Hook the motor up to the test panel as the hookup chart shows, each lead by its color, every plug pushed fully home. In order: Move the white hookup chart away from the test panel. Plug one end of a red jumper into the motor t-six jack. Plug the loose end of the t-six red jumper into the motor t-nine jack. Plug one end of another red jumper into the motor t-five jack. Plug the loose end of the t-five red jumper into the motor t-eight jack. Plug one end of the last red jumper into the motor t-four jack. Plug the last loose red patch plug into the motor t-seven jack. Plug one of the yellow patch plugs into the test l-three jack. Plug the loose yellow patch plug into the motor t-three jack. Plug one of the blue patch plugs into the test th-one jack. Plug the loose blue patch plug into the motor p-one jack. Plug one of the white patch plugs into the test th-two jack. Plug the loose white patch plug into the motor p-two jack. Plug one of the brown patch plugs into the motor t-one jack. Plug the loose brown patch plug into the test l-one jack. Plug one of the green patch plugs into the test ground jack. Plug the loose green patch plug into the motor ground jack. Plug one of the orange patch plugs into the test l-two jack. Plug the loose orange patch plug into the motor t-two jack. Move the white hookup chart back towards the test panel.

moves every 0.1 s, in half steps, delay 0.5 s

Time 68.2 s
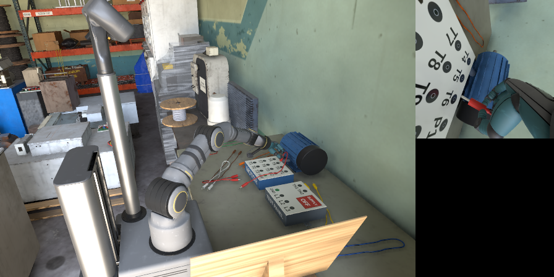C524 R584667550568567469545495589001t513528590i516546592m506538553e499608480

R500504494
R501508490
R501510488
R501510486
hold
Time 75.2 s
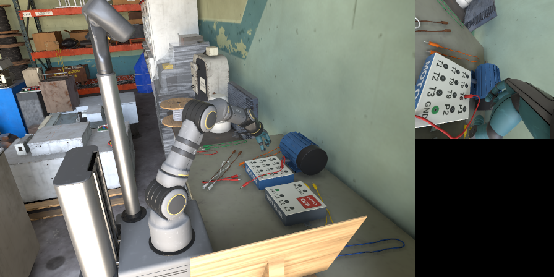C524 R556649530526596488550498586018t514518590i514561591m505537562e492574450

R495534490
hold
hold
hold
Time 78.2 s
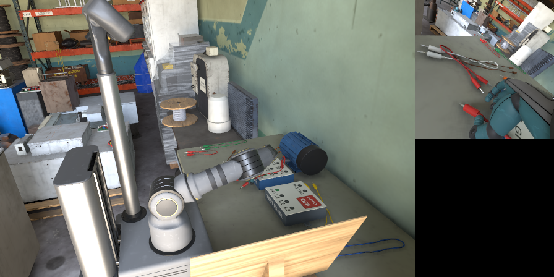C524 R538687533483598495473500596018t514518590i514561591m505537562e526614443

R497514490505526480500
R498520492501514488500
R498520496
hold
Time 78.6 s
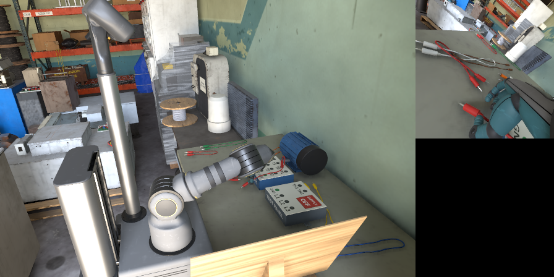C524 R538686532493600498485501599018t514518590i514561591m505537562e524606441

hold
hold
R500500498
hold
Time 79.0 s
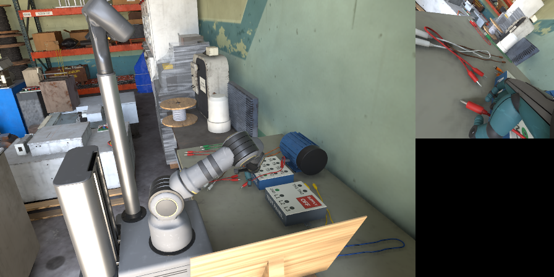C524 R538689531502600500496500600018t514518590i514561591m505537562e521599442

hold
R500500496t500505500i500495500
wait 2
R500498496i501495500
Rt501502500i501495500
R500498498
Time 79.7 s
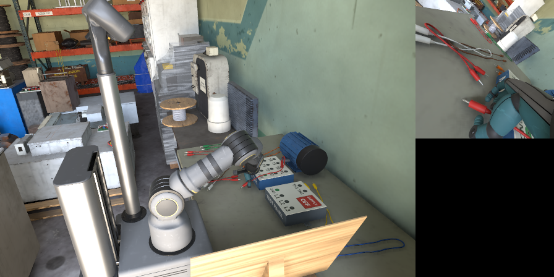C524 R538690531502600500497501600018t514518590i514561591m505537562e521599443

Rt500503500i500495500
Rt500503500i500495500
Rt500503500i500495500
Rt500503500i500495500
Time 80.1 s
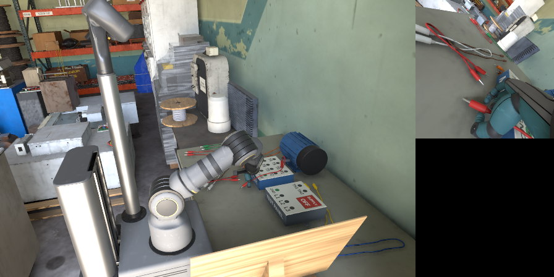C524 R538690531502600499497501600010t514523590i515555591m505537562e521599443

Rt500500499i500499499
Rt500504498i501496497m500500498
Rt501507496i502493495m500500497
Rt501508496i502492495
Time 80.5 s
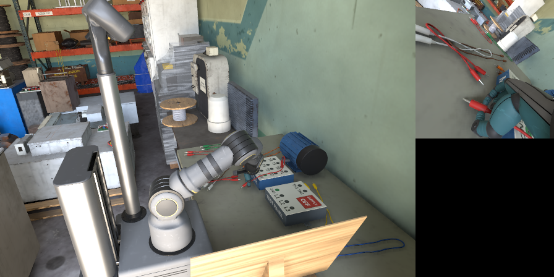C524 R538690531502600500497501600005t514525591i515550592m506537562e521599443

Rt501509496i501491496m500500497
Rm500500497
R500498498t501510496i501490495
R500490498t503517491i504485490m500500497
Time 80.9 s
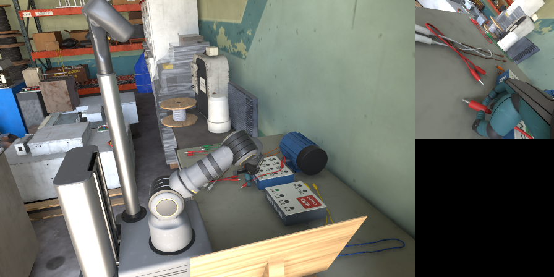C524 R538690531502600499497501600003t514526590i516547591m506537562e521599443

R500480498t503522487i504481485
R502460500502502498500t504522486m500500497
R504438502502506494500t504523486i504479484
R510408507501514484500
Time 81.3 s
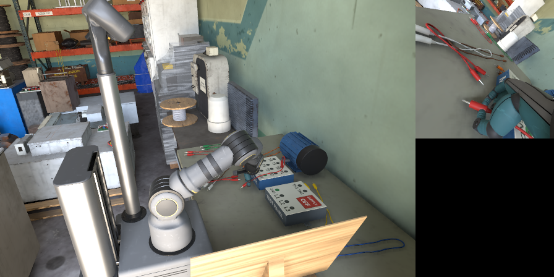C524 R538690531502600500497501600002t514527590i516546591m506537558e521599443

R517386515501524474500m500501498
R528374526498534460500
R540368538497542448500e354402574
R561370555495548440500e357436594
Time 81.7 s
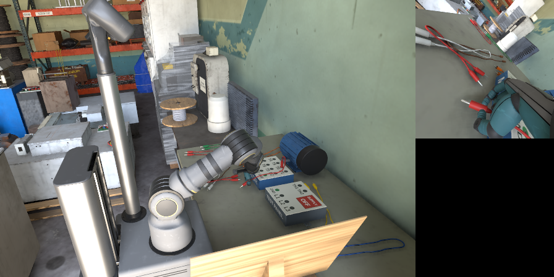C524 R538686531503600500497500600001t514528590i516546591m506537555e519596442

R580376572492554434500e376478609
R595386583488556433500e409520621
R599396589484558431500
R587412579480554435500
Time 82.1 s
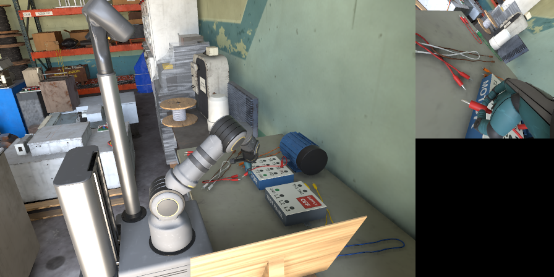C524 R541671533516599498509501600001t514528591i516546592m506538553e505581448

R568432562479548441500
R542472538481536455500
R525514517486524467500
R518552501491514480500
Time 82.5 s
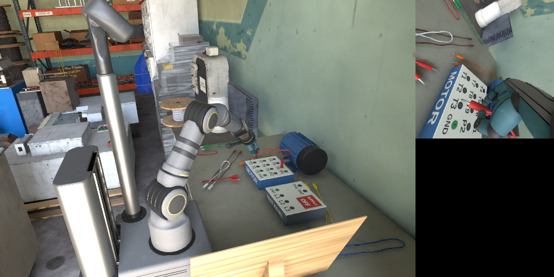C524 R554654542543589484535500594001t514528591i516546592m506538552e490581464

R518578491
R523586485
R527588480
R529578478t505523485
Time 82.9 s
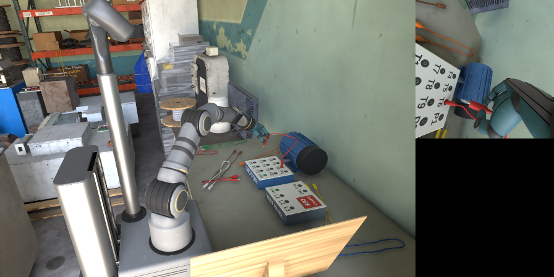C524 R564645551559572463556496583001t514528591i516546592m506538552e487593478

R527570478
R521556483
R515542485
R510526491
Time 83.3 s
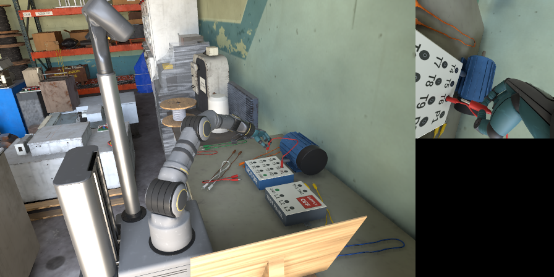C524 R567655550562567458559495580001t514528591i516546592m506538552e488599482

hold
hold
hold
hold
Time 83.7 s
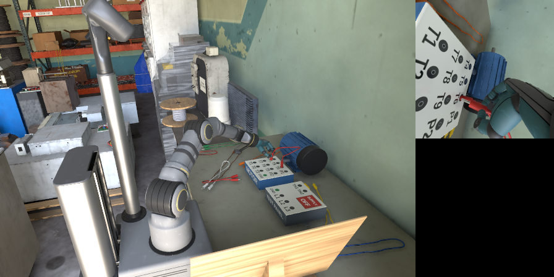C524 R571666547562567458559495580001t514528591i516546592m506538552e489603483

R502504496
R504510494
R504512494
R502508494
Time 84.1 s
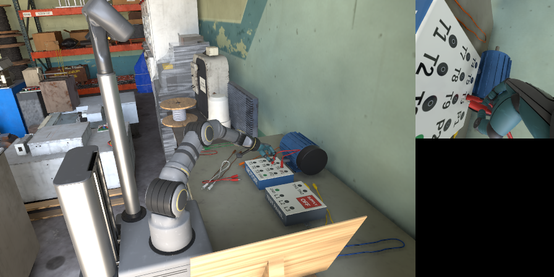C524 R572668546562567458559495580001t514528591i516546592m506538552e489604484

hold
hold
hold
hold
hold
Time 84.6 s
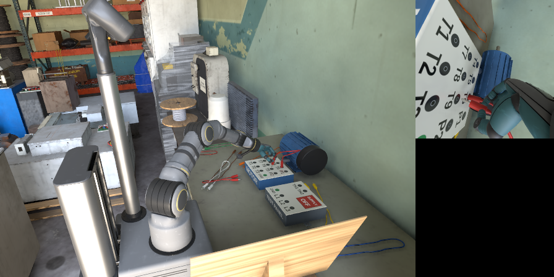C524 R572670546562567458559495580001t514528591i516546592m506538552e489604484

hold
R502498498
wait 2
R502500496
R502502498
R502506498
R500506498
R500506498
R500506498
R496508500
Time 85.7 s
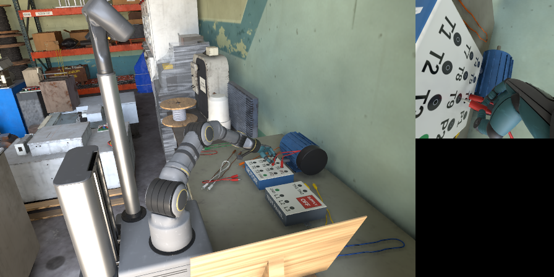C524 R572670546562567458559495580001t514528591i516546592m506538552e489604484

R492510502
R488508505
R488504505
R490504505
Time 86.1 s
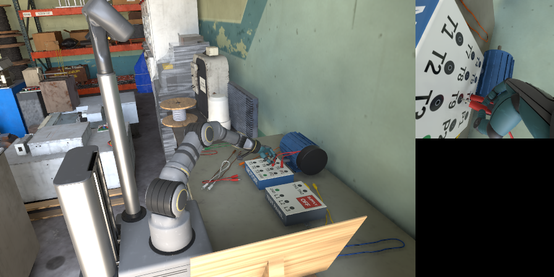C524 R572671546562567458559495580001t514528591i516546592m506538552e489605484

hold
hold
hold
hold
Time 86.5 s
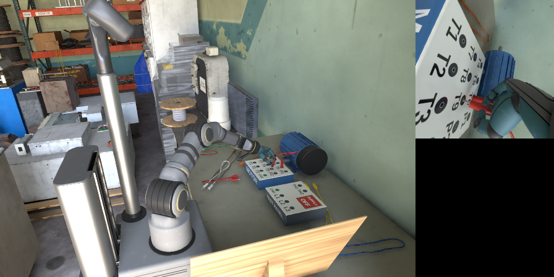C524 R571672546562567458559495580001t514528591i515546592m506538552e489605485

R498502500
R498508500t506523485
R496514498
R496522498
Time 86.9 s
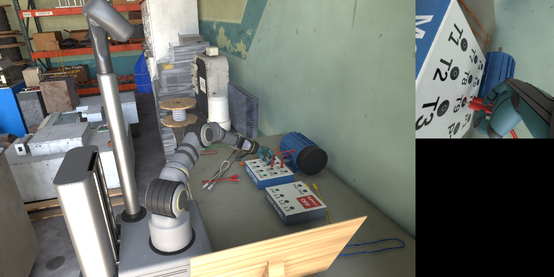C524 R570672546562567458559495580001t514528591i515546592m506538552e488605485

R498528498
R498528500
R498532498
R498534498
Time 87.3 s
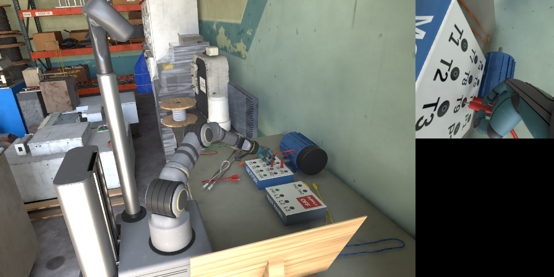C524 R570673546562567458559495580001t515528591i515546592m506538552e488606485

R500532498
Rt503522486
hold
R500516500
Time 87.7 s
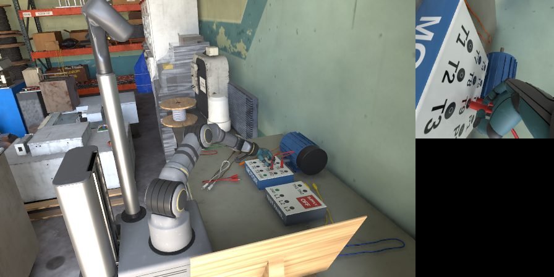C524 R570675546562567459559495580001t515528590i515546592m506538552e488607486

R502508500
R502504500
hold
R502506500500500500500
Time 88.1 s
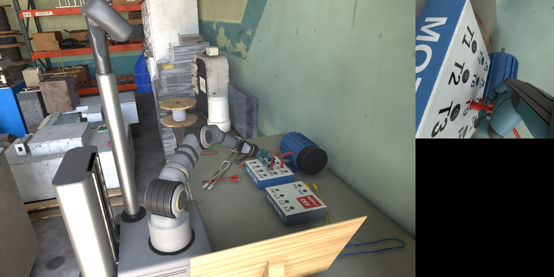C524 R570676546562567459559494580001t512529589i515547593m506538552e488608486

hold
hold
hold
R502502500t504517490i504482487
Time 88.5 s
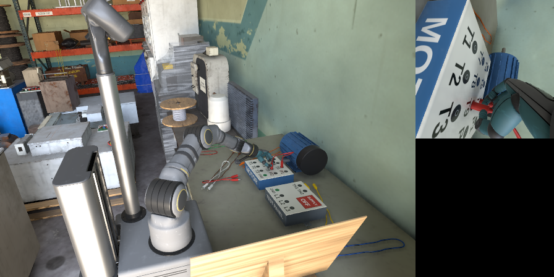C524 R570676547562567458559495580001t512529590i515547593m506538552e488608486

R502498500t501506497i501493496
Rt500499500i500501500
R500498498t500499500
Rt500498500i500502500
Rt500498500i500502500
R498496500t500494500i499507499m500500502
